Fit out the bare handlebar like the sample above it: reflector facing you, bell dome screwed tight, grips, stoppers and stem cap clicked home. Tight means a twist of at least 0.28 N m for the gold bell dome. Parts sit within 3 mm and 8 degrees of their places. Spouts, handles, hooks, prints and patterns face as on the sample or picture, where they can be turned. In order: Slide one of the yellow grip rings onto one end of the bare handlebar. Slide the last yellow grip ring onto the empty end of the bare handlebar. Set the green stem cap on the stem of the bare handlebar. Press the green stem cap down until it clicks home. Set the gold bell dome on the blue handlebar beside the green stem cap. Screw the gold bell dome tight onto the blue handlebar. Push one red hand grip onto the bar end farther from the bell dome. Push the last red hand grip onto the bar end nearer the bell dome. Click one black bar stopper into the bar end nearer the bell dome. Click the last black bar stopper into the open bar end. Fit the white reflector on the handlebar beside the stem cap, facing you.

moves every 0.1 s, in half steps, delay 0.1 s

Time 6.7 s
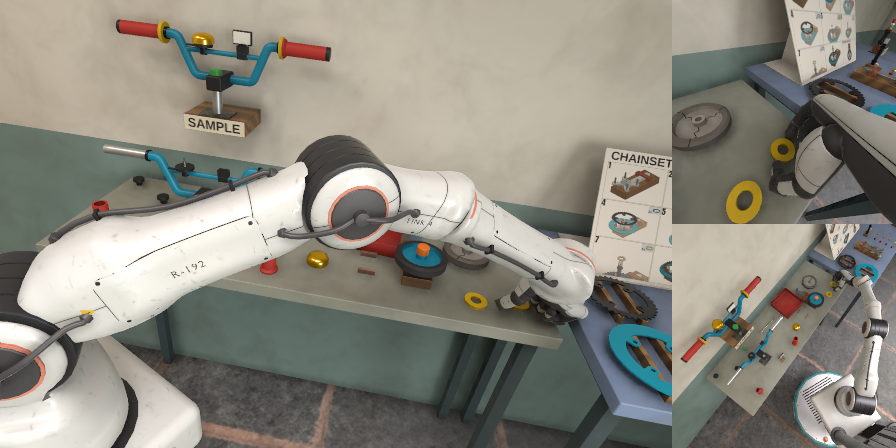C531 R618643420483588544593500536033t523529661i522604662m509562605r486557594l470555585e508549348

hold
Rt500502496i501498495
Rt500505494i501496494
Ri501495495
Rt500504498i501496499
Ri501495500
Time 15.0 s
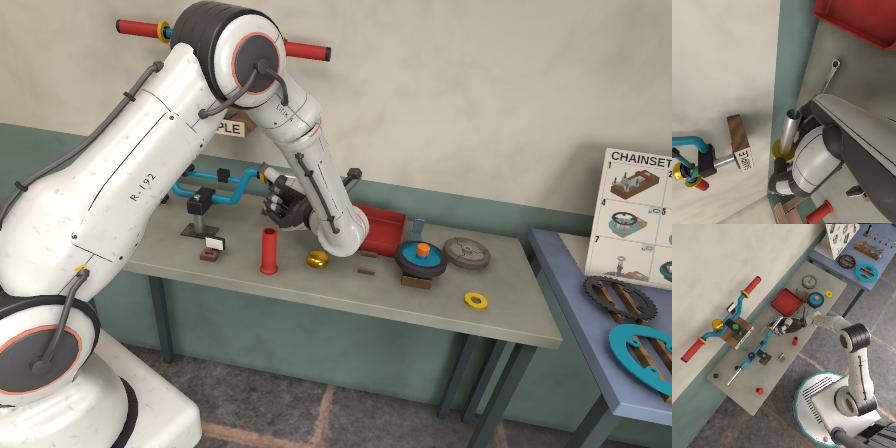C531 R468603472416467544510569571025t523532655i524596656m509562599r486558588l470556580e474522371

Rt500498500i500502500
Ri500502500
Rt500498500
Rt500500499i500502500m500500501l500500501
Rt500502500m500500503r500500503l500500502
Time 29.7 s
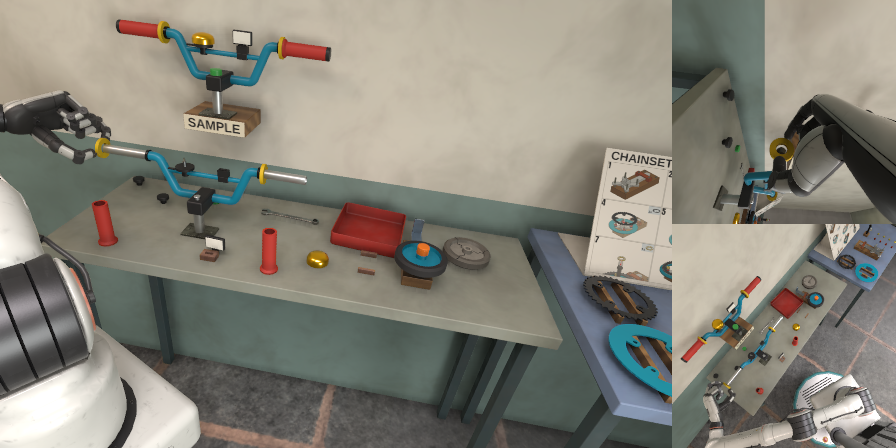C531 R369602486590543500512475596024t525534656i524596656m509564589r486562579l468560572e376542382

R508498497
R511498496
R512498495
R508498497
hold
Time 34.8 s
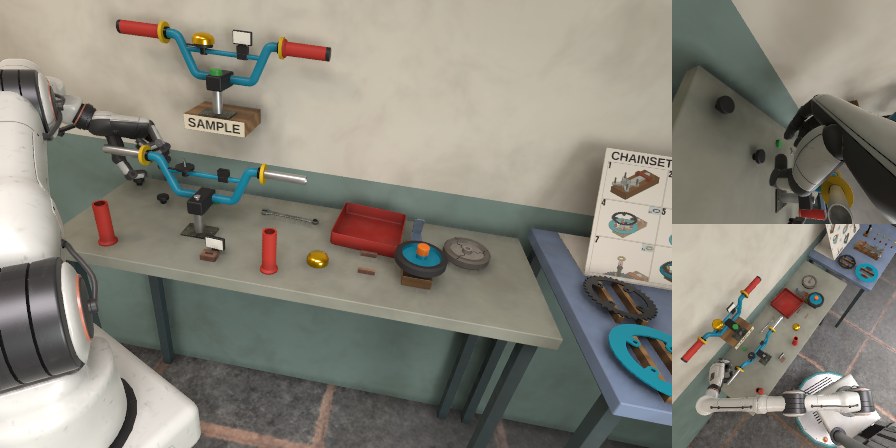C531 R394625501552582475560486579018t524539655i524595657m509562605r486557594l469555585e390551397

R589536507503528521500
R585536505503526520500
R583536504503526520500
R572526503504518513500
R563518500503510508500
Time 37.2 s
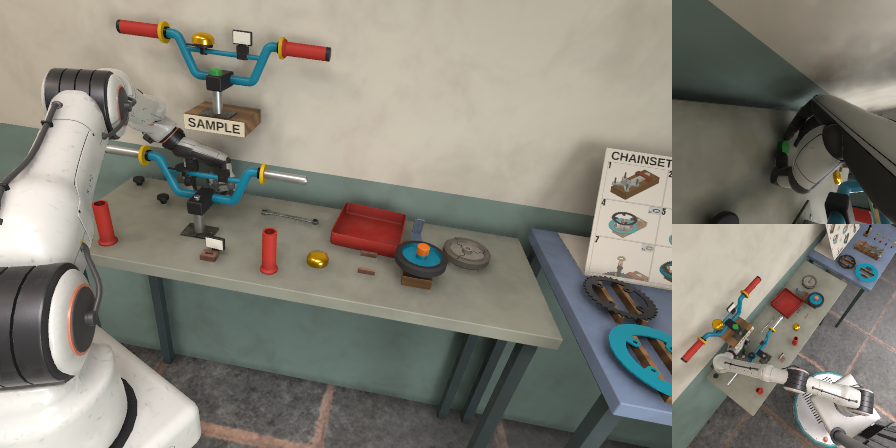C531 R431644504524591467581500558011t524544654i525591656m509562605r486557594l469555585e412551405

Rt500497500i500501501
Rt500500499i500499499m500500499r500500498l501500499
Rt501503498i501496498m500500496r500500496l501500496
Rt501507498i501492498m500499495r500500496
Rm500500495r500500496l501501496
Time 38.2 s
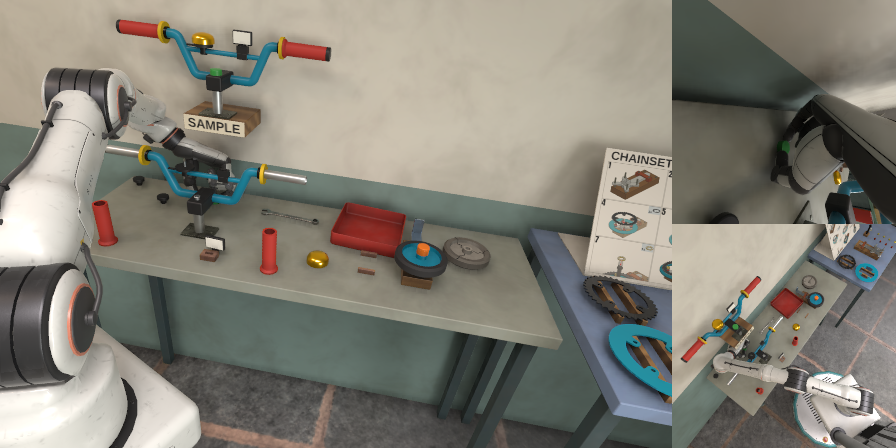C531 R431644504524592468581499558008t524545654i525588655m509562596r486557586l470557578e412551405

Ri501493498m500500496r499501496l500501497
hold
Rm500501497r499501497l500501497
hold
Rm500502498r500502498l500501499
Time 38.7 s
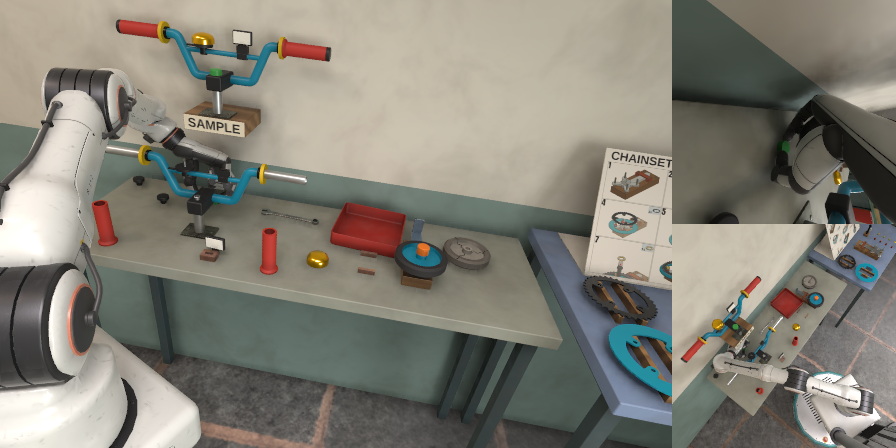C531 R430644504524592468581499558009t524545654i525588655m509563590r486558580l469559573e412551405

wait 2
R495498493
R487490491
R482488491498498499500
R483488494496494498500t500504498i501496499r499502499
R481492493491488500500t499502499i500498500r499501500
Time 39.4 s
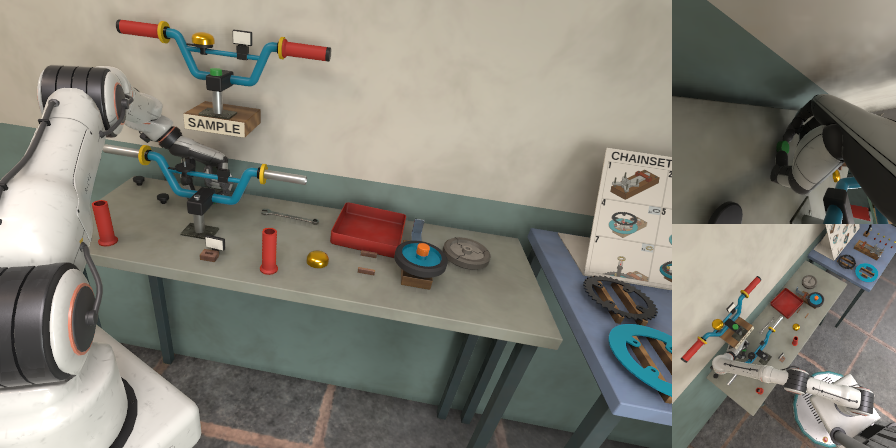C531 R428643503524591467581500559010t525545654i525587656m509564589r486560580l469560572e411549404

R479492494486482502500i500498499m500500502r500500501l501499501
R477490493484476501500t500503499m500499502r500499502l501499502
R475488492482472500500m500499503
R475484492481470502500i501496499m500500501
R474482494481468502500t501504498i501496498m500500499r500501499l500500499
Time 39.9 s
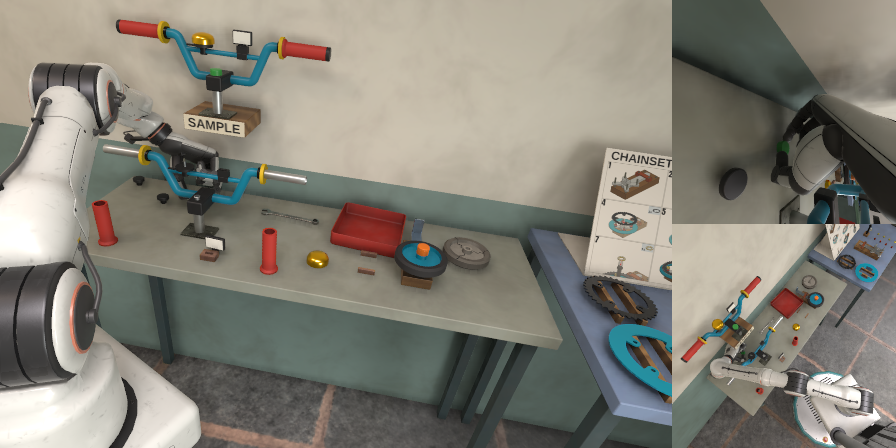C531 R422641501532586460567510574010t524544654i525588656m509563592r486560581l469559574e408548403

R476480495483468503500t501505498i501495498m500501498
R479478494483468503500t501506498i501495498r500501498
R485476495482468504500i501494498l501501499
R487474495484468505500t500507498m500500499
R488470496486466506500t500508497i501493497
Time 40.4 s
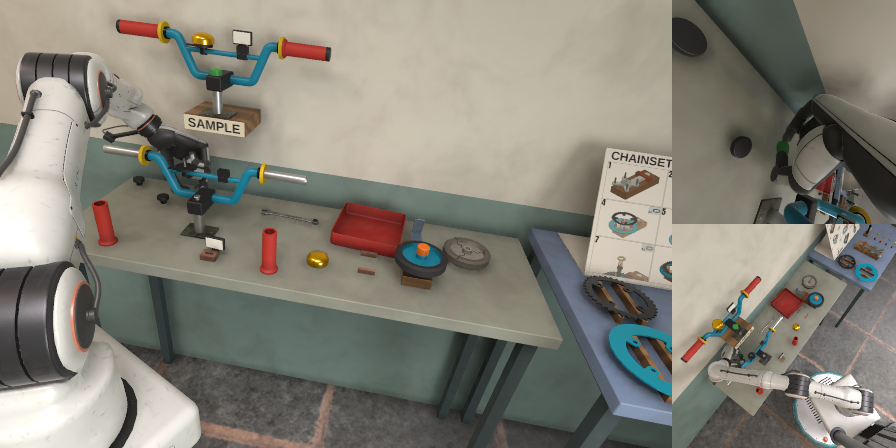C531 R417635500544579457541525588010t525545654i525587656m509564590r486561580l469559573e408543401

R491468495486466506500
R494466495485468508500
R496462496485468508500
R495460493487468509500
R493458492487468512500
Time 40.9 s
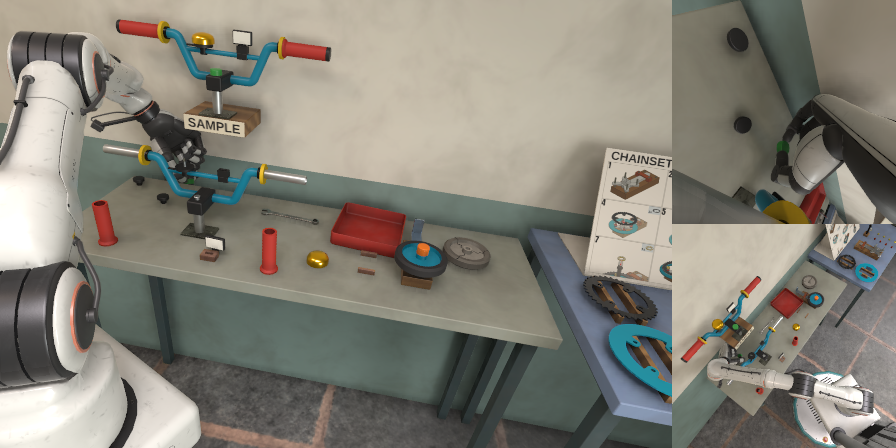C531 R415626499553575461509540591009t524545654i525587656m509564589r486561580l469560572e410535397

R493460492487468512500
R492462489488466510500
R490464488488466510500
R489464486488468510500
R490466484489468512500
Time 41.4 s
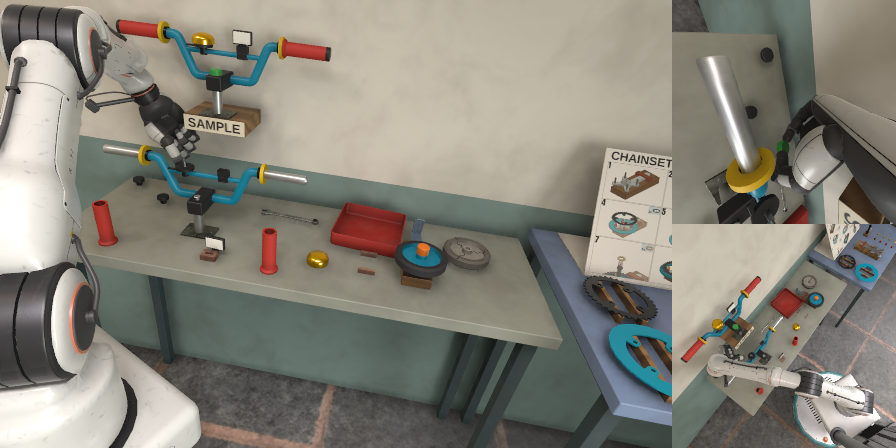C531 R413617498557576470480549585009t524545654i525587656m509564589r486561580l469560572e412529393

R491468482489468512500
R494468481489468512500
R495468479491468513500
R497464480492468516500
R499466479492468516500
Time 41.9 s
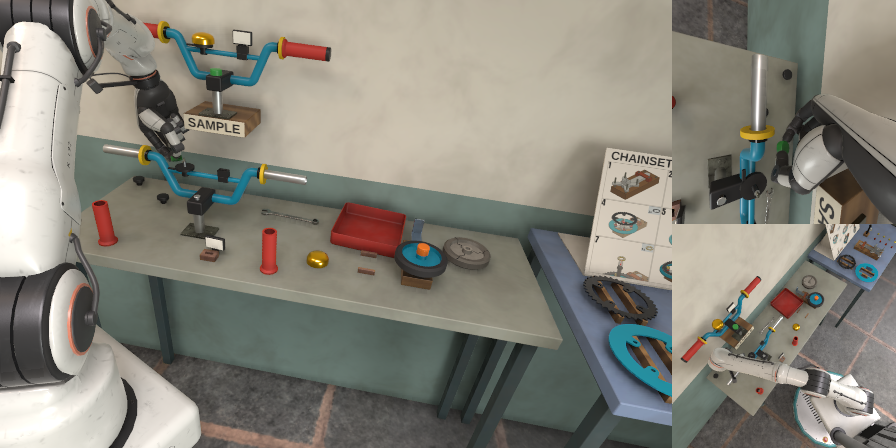C531 R410608494557580482446553566009t524545654i525587656m509564589r486561580l469560572e417520387

R504468479494468517500
R505466478495468520500
R508466475497470519500
R510466471497470519500
R514470469499468520500
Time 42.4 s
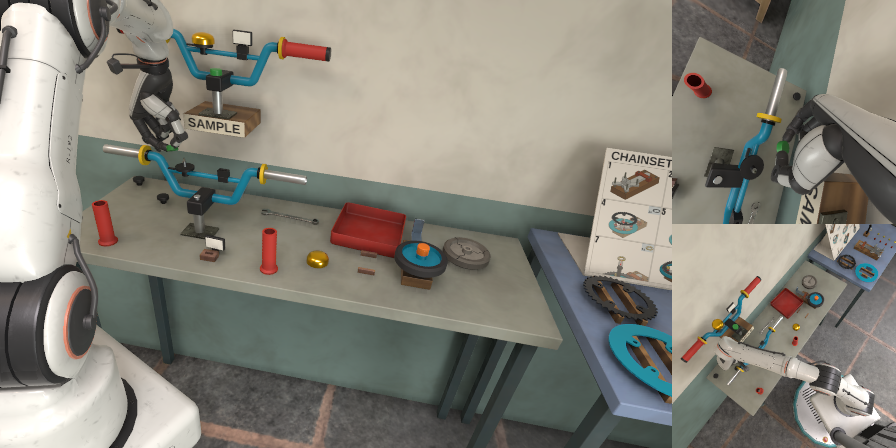C531 R410601490549587494423546545009t524545654i525587656m509564589r486561580l469560572e422515381

R517474466502468519500
R521480459502470519500
R526488453503470520500
R534500450505472521500
R541510447505474521500
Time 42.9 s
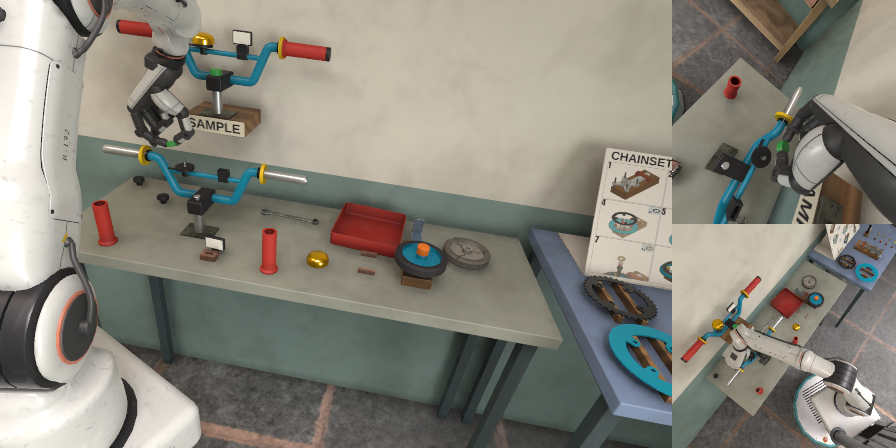C531 R415595480530595511406528517009t524545654i525587656m509564589r486561580l469560572e430506369

R548522446508476520500
R550534449511480519500
R549546456512484520500
R544552462515486519500
R538552470519490516500t502506498
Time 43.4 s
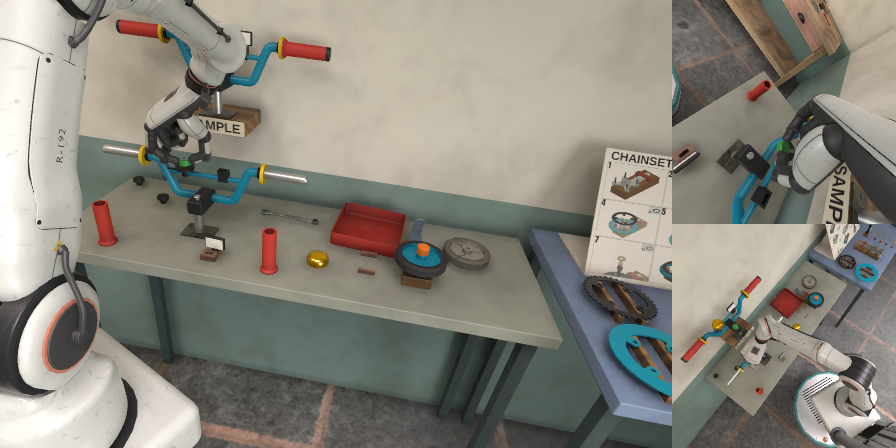C531 R425603469511596524401511501009t524545654i525587656m509564589r486561580l469560572e436502362

R528550476519492512500t501504499i500496499
R520544483516494508500t501503499m500500501
R510534489513496505500i500497499r500500501l500499501
R503518495m500499502
Rm500499502r500499502l501499502
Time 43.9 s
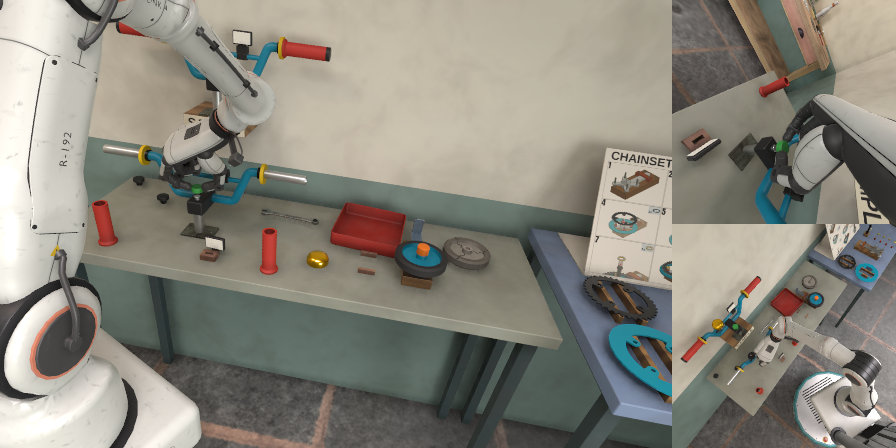C531 R431616465498591541400500494010t525545655i525587657m509564590r486561580l469559573e440502361

R501498498
hold
hold
R498500499
R495504502
R495506502
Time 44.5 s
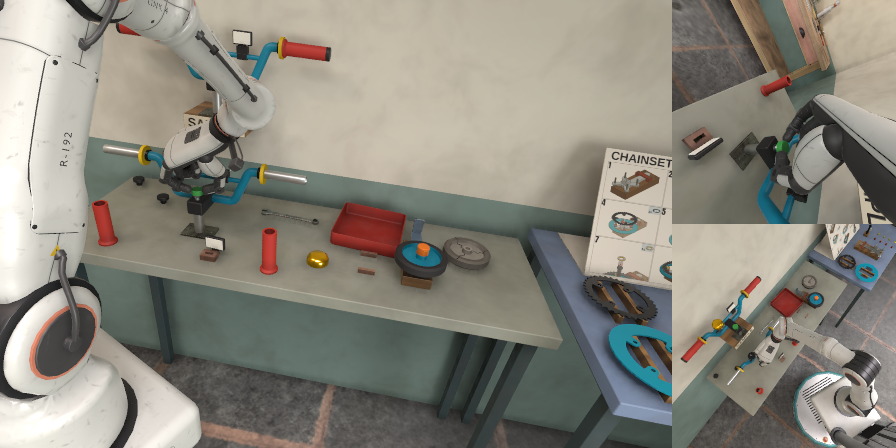C531 R431616465498591540400501494009t525545655i525587657m509563592r486560582l469558574e440502361

R498506499
R501506498
R502508496
R502506496
hold
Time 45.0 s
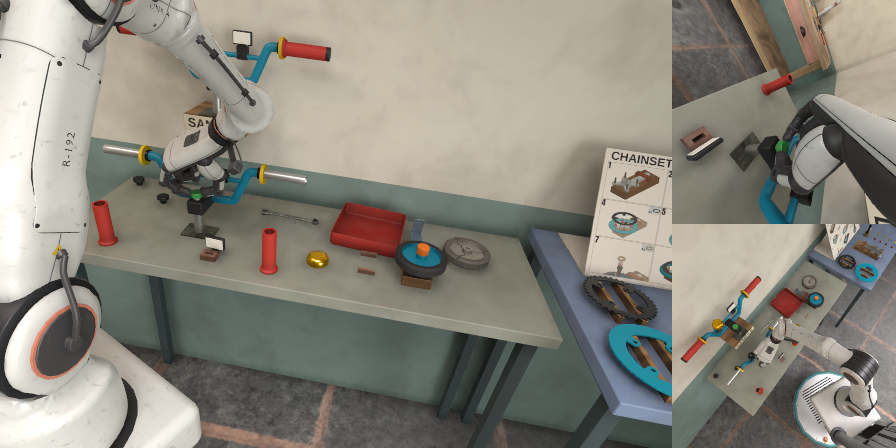C531 R430619466498591540400501494009t525545655i525587657m509563592r486560582l469558574e441503362

hold
hold
R499500497t500505498i501494497
Ri501495498
R501500498t500502499i500498499
Rt500499500i500501500
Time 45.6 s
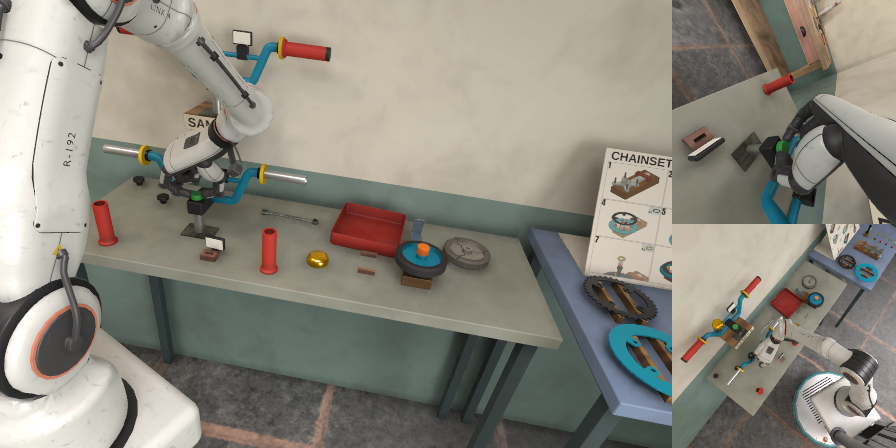C531 R430619466498591540400501494009t525545654i525587656m509563592r486560582l469558574e441503362

Rt500498500i500502500
Rt500498500i500502500
Rt500497500i500503500
Rt500497500i499503500
Ri499503500m500499503r500499503l500499502
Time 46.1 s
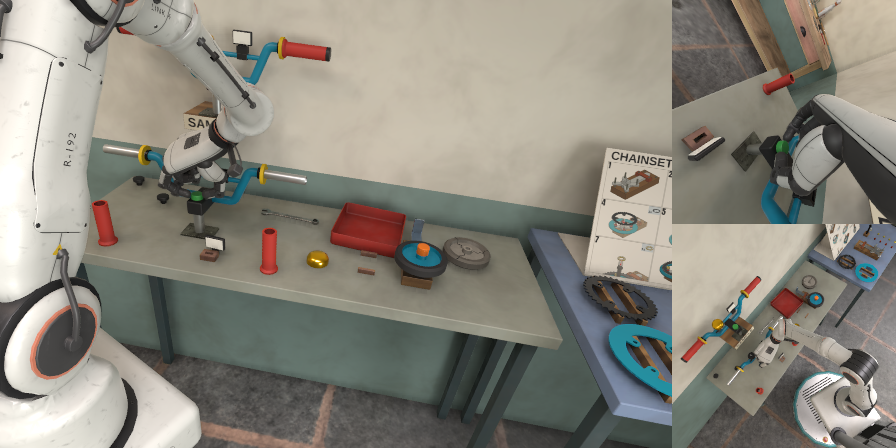C531 R430619466498591540400501494013t525542654i525590656m509563592r486560582l469558574e441503363

Rm500499508r500500505l500500504
Ri500501500m500500509r500499506l500499505
Rm500500509r500500505l500499504
R500488496m500500506
R502478496m500500503r500499504l500500502
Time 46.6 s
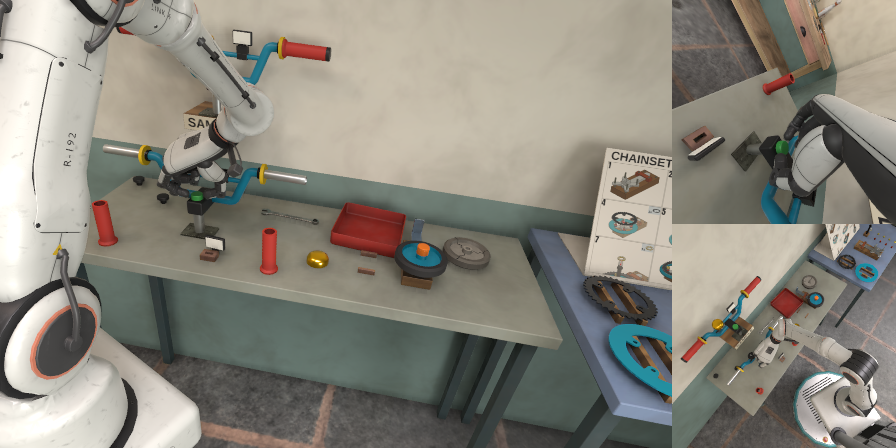C531 R430619466498591541400501494017t525540654i524593656m509562601r486559588l469557579e441503363

R502476496m500500502r500500503l501500502
R502482496r500500503l501500502
R501490498r500499502l501500502
Rl500499502
R499498497r500499501
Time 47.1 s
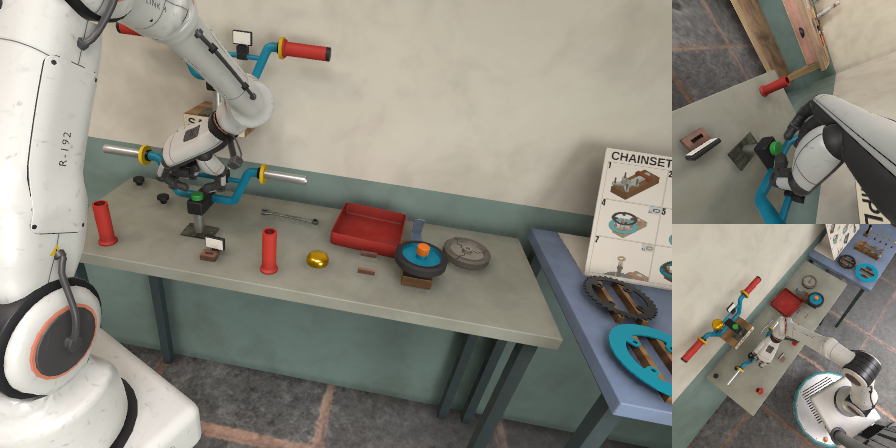C531 R430615465498591541400501494017t525540655i524593656m509562605r486558593l469557582e440502360

Rt500503500i500497500l501499502
Rt500505500i501495500
hold
Rt500503500i501495500
Ri500495500
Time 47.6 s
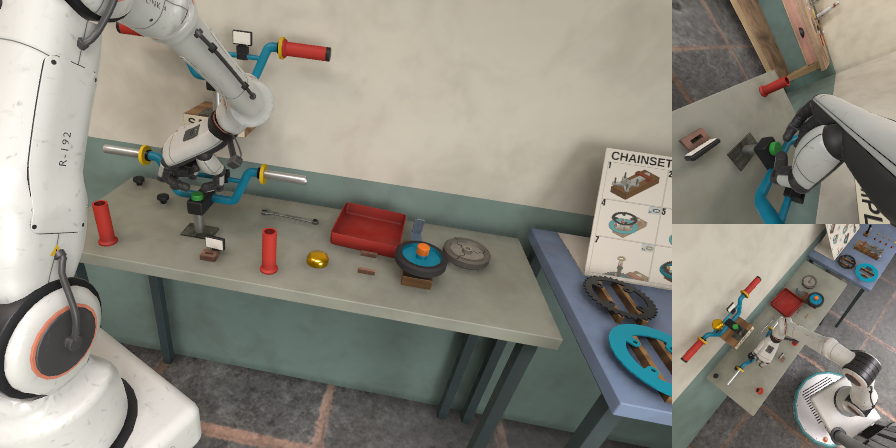C531 R430615465498591540400501494009t525544655i525588657m509562605r486557594l470555585e440502360

Rt500502500i500495500
Rt499503500i500495500
R501496498t500503500i501495500
Rt500504500i501495500
Rt500504500i501495500
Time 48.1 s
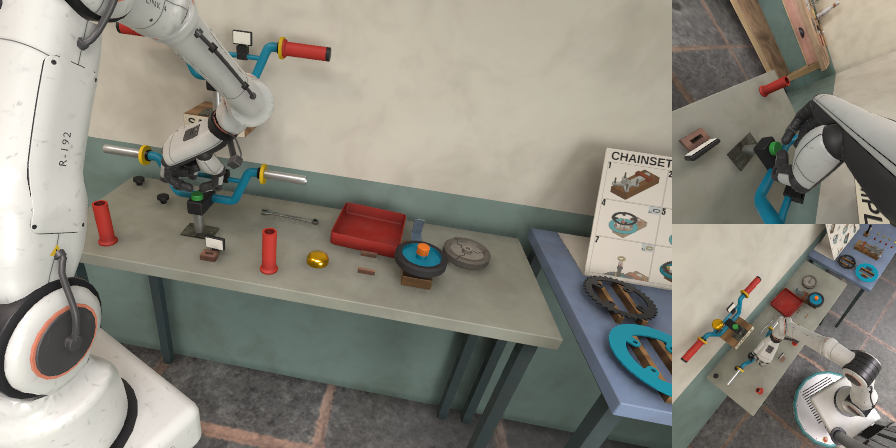C531 R430615466498591540400501494002t525548655i526581657m509562605r486557594l470555585e440502360

Rt500504500i500495500
Rt500504500i500495500
Rt500504500i500496500
Rt500504500
Rt500504500
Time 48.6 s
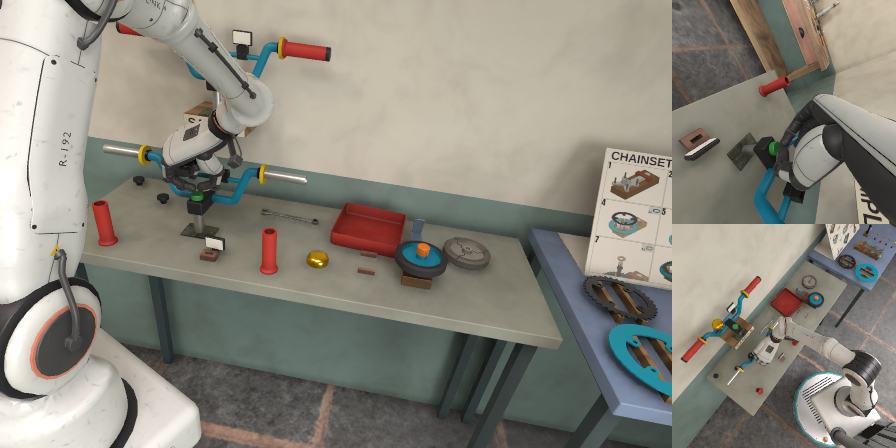C531 R430615466498591540400501494000t525554655i526575657m509562605r486557594l470555585e440502360

R502500496t500505500
R502502496t500505500
R501502498t500503498i501495498m500500499r500500499l500500499
R499502497i501496498m500500496r500500496l500500496
R499502497t500501498m500499495
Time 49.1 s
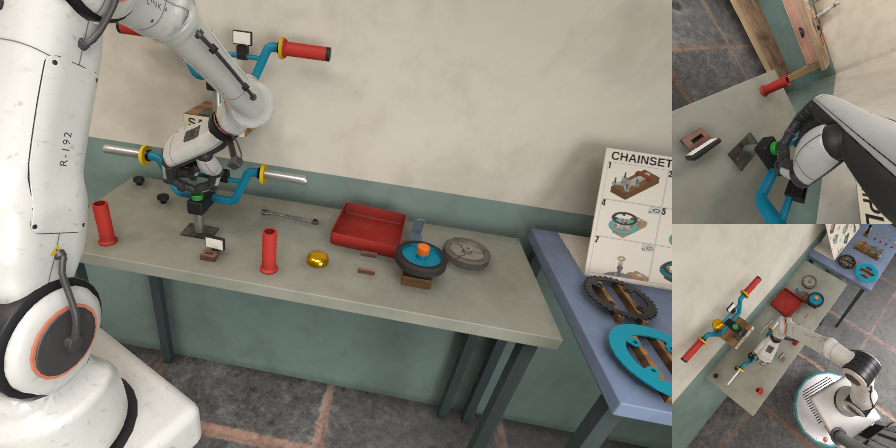C531 R430616465498591540400501494000t524557655i527574657m509562604r486557592l470556584e440502361

Rm500500495r500500496l501500496
R501500498m500500496r499501497l500501497
R501502498m500501497r499501497
R501510498i500498499l500501498
R501518498r500501498
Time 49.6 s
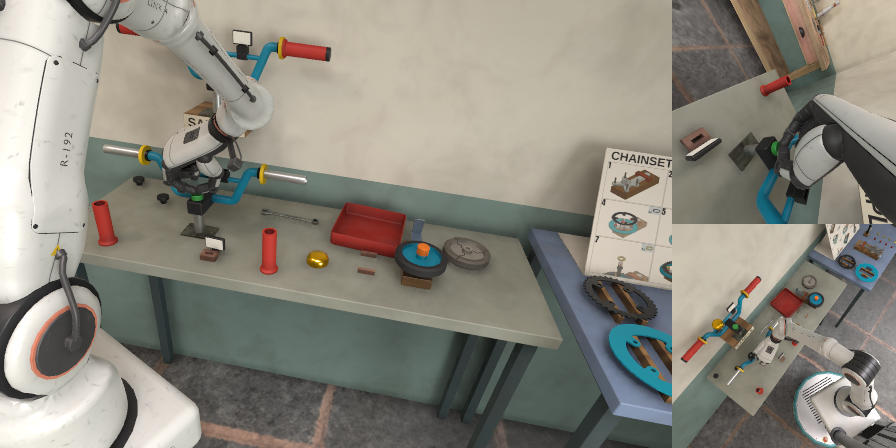C531 R430616466498591541400501494000t524556654i527573656m509562598r486558587l469557579e440502361

R501526498t500502499i500499500
R503534499t501504499i501497500r500501500
R503534499t501510496i501492497m500500499r500500499
Rt502515494i502487495m500501497r500501497l500501498
Rm500500496r500501496l501501497
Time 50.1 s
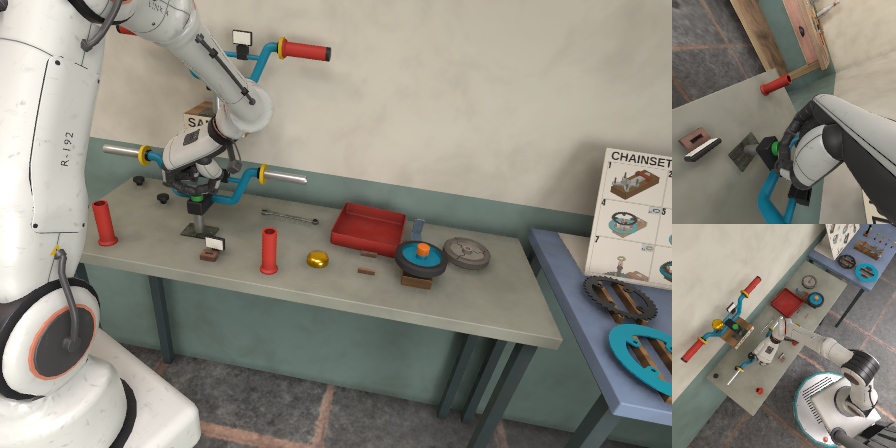C531 R430618466498591541400500494000t524557652i527573653m509562597r486558586l469557578e440503362

Rm500500496r500501496l501501497
R504530496t502513495i501488496m500500496r500501497l500501497
R505518494t502512496i501489497m500501496r499501497
R505506489t502511496i500490497
R507498490t501505498i496496499m500500502r500500502l501499502
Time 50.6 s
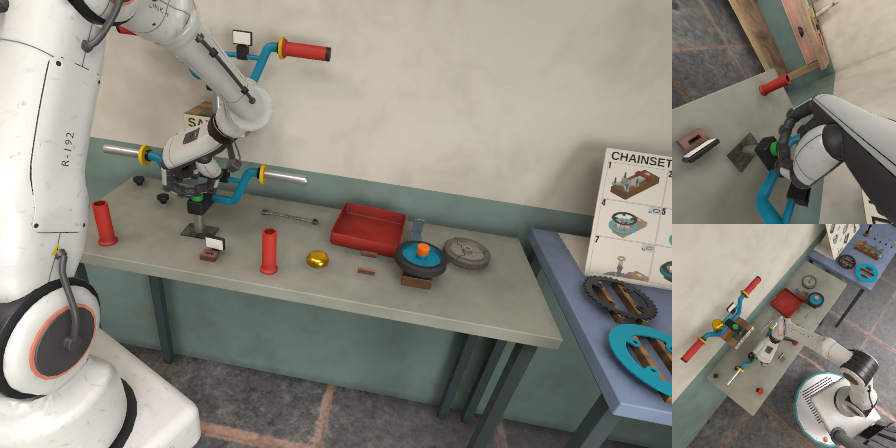C531 R430617466498592540400500495000t524558653i531571654m510563590r486560581l469559573e440503362

R503492495t500493500i496508501m499498510r501496505l501498505
R502490496t500485502i496517501m499500511r500498507l501497509
R501490498t500485502i497518501m499500509r500499506
R501496498t500490501m500500503r500500504l501499505
R501502498m500500503r500500503
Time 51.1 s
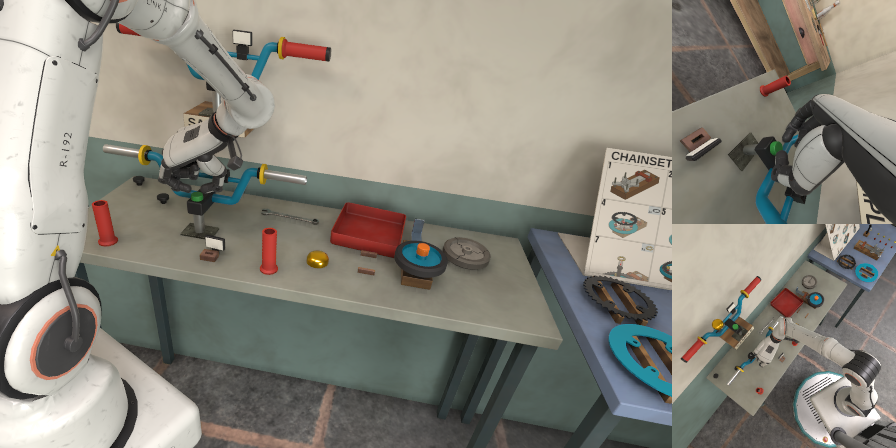C531 R430615465498591540400501494011t524544656i525589656m509563601r486557588l469556582e440502361

R501506498t500499499m500500503r500500503l501500502
R501508498r500500503l500500502
R499514497m500500502r500500503
R500518496t500505500i500497500
R500514496i500495500
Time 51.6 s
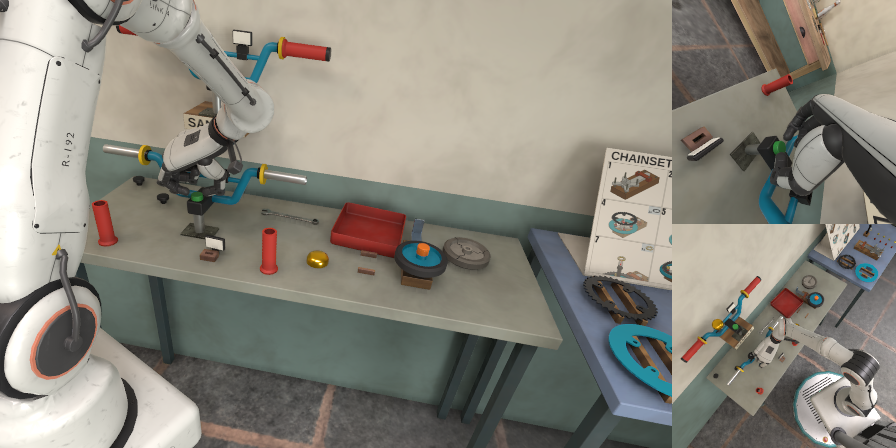C531 R430619465498591540400501494014t524542655i525592657m509562605r486557593l469555585e440503362

R501506498m500500501
Rt500498500i500495500
Rt500500499i500498499
Rt501502499i501496498m500500497r500500498l501500498
Rt501504499m500500495r500500496l501500496
Rt501505499i501495498r500500496
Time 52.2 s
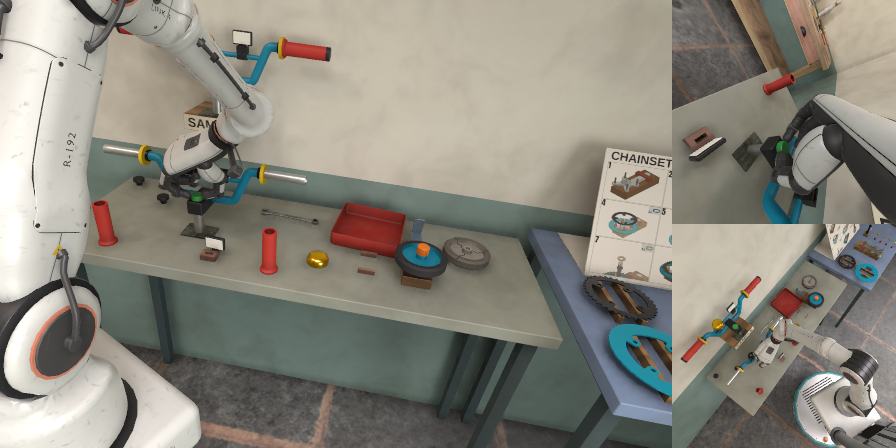C531 R430620465498591541400501494009t524544654i525587656m509562604r486557592l470555584e441503363

Rt501506498i501495498m500500495r500500496l501501496
Rt501506498i501494498m500500496r500501496l501501496
Rt501507498m500500496r500501496
Ri501493497m500500496r499501497l500501497
Rt501508498i501492497m500501496r499501497l500501497
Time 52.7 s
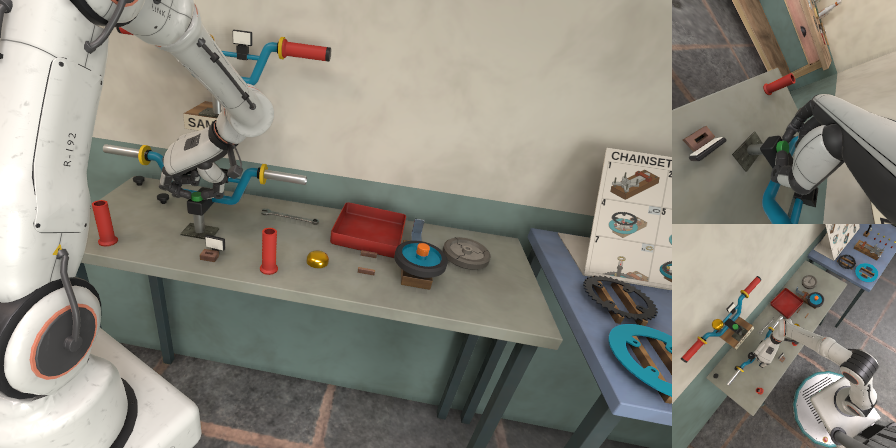C531 R430620465498591541400501494008t524545654i525587656m509562596r486558586l470557578e441503363

Rt501508497r499501497
Rt501509497i501491497m500501497r500501497l500501498
R501496498
R501492498t502510496i502490496m500501497r500502498l500501498
R501492498
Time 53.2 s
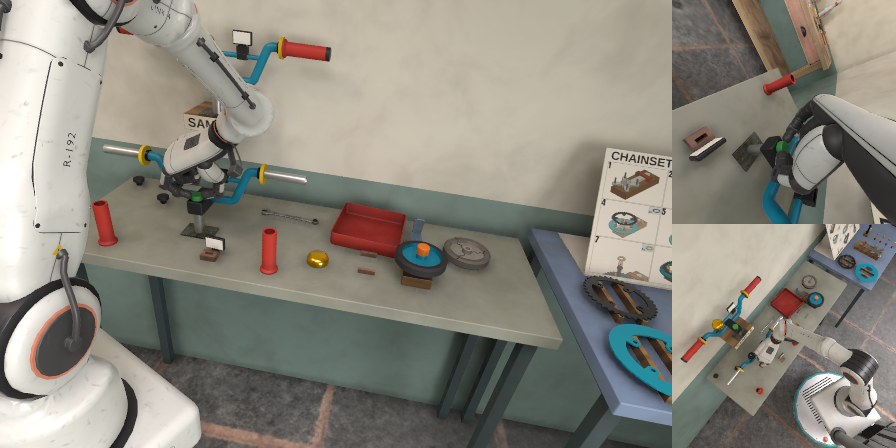C531 R430620465498591540400501494008t524545655i525587657m509563592r486559582l469558575e441503362

hold
Rm500500499r499501498l500501499
hold
R501496498
R501504498
R502510496t500507497i501494497
Rt500502499i500498499
R501504498t501499500i500500501
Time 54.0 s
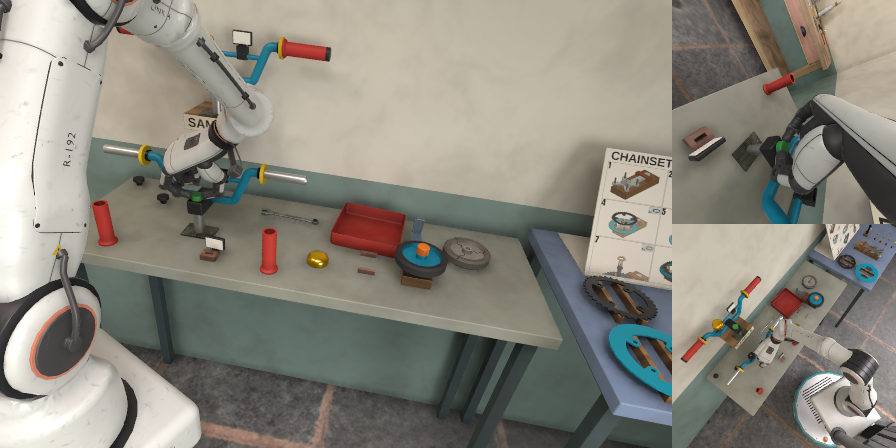C531 R430620465498591541400501494009t524545654i526587657m509564589r485561580l468560573e441503363

R499500497t501498501i500501500
R501498498t501498501i500502500
R501498498t500497501i500503500
Rt500496500i500504500
hold
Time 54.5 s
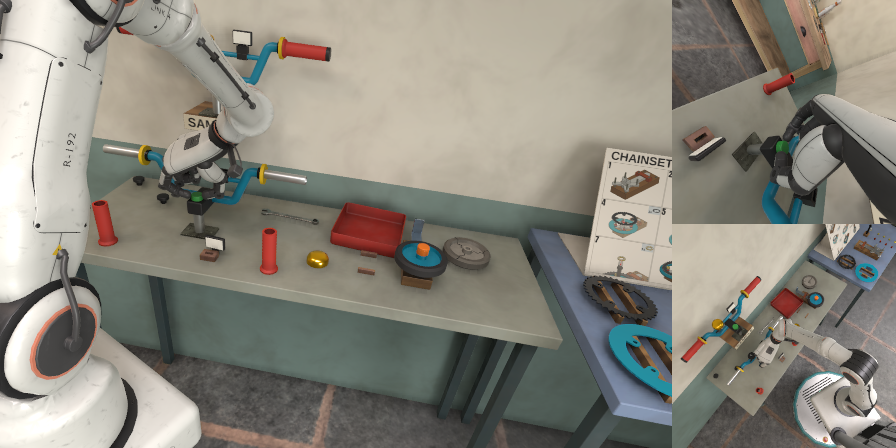C531 R430620465498591541400501494013t525542655i525590657m509564589r485561580l468560573e441503363

Rt500499500i499502500m500499506r500500504l501497503
R500494496m500499508r500498505l500498504
R502474492m500500508r500497510l501497508
R502454487499502502500m500500508l501499504
R507450486496510504500m500499507r500500505
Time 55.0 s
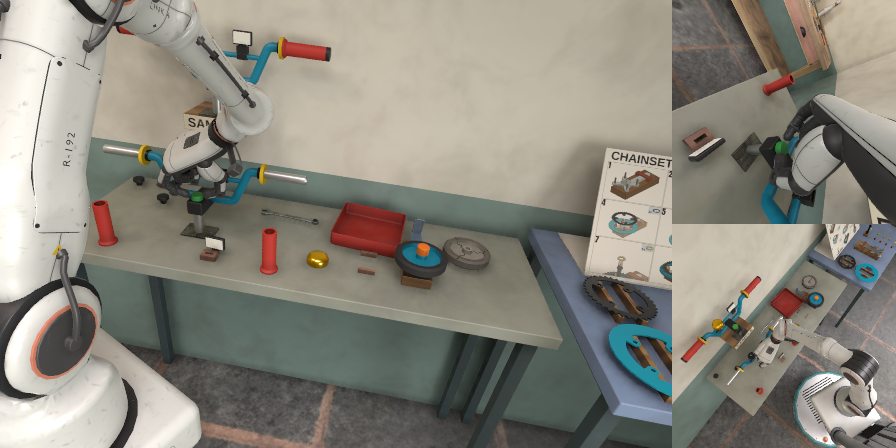C531 R430616465498591540400501494016t525540655i524592657m509563598r485558587l469557579e440501359

R517462484491518509500t499498500i499503500m500499506r500500503l501500502
R529470483489524512500t499492500i499508500m500500503r500500503
R541478481487528513500t495488508i497513508m500500502l500500502
R550484476485532512500t494490509r500500502l500500502
R556488474483532512500t497494507l500500502
